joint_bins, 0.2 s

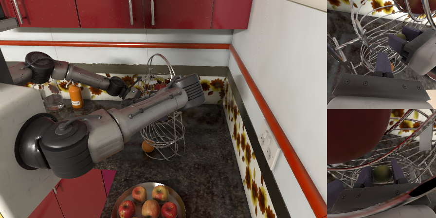R joints 94 35 -123 109 28 -97 129, 582 -268 220, 68 -59 -44, -66 -75 0, 47. L joints 93 -2 -124 60 4 24 93, 620 -177 229, 10 -84 -53, -99 -12 0, 0. Torso joints 513. Base. Camera -262 -546 796, 81 26 -53, 29 -96 -1

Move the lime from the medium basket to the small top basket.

132 124 128 140 130 112 135 122 129 128 128 128 128 128 128 3 127 128 128 128
